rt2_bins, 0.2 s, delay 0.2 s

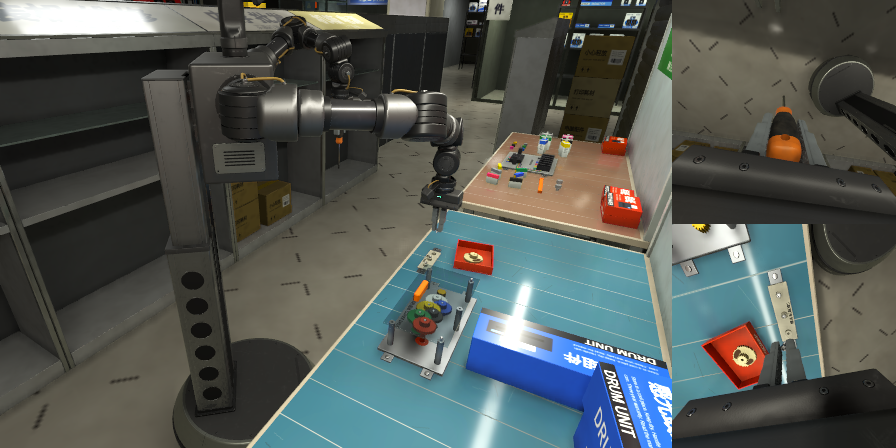R 605 -111 111, 0 0 -100, -74 67 0, 8. L 401 381 289, 0 0 -100, -69 -72 0, 33. Base. Camera 86 -1112 661, 18 87 -45, 98 -19 2

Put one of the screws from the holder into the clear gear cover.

0 110 95 127 128 128 128 255 128 128 128 128 128 128 252 128 128 128
